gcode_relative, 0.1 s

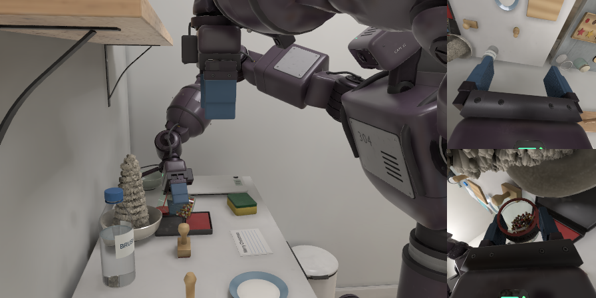R 633 -168 75, -15 68 -71, 16 -69 -70, 59. L 571 181 373, 0 0 -100, 0 100 0, 94. Camera 618 701 441, -11 -96 -25, -99 11 1

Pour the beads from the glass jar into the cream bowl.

T1 G91 G1 X0.0 Y-0.2 Z0.3 A0.3 B3.1 C0.0 S49.2
T2 G91 G1 X0.0 Y-0.1 Z0.0
